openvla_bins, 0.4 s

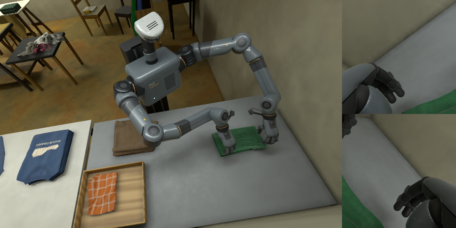R 321 180 905, 7 53 85, 43 75 -50, 44, tips 17 16 123, 26 77 124, 6 77 125, -15 77 121. L 533 133 907, 10 53 84, -24 -81 53, 44, tips 17 -17 124, 26 -77 125, 6 -77 124, -15 -77 121. Base. Camera 999, -10 -56 -82

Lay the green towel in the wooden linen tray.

136 148 148 135 133 139 118 128 128 128 128 128 128 128 128 128 128 128 128 134 150 147 134 135 140 116 128 128 128 128 128 128 128 128 128 128 128 128 128 128 128
